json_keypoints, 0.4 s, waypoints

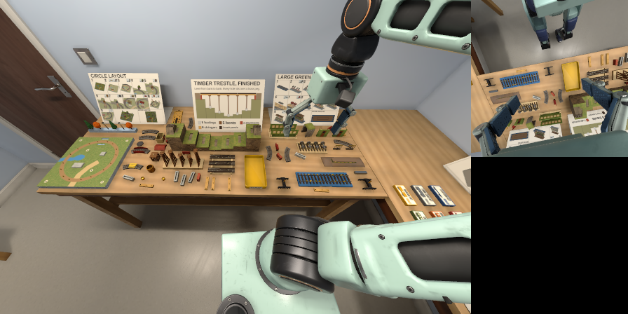R 333 -119 361, 0 0 -100, 0 100 0, 138. Base. Camera -6 130 699, 61 -4 -79, -6 -100 0
{"arm": {"points": [333.2, -119.4, 480.8, 333.2, -198.2, 360.7, 333.2, -40.2, 360.9]}, "base": [0.0, 0.0, 0.000]}

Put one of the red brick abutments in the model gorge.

{"arm": {"points": [333.5, -118.4, 480.8, 333.5, -197.5, 360.8, 333.5, -39.5, 360.8]}, "base": [12.3, 49.6, -0.027]}
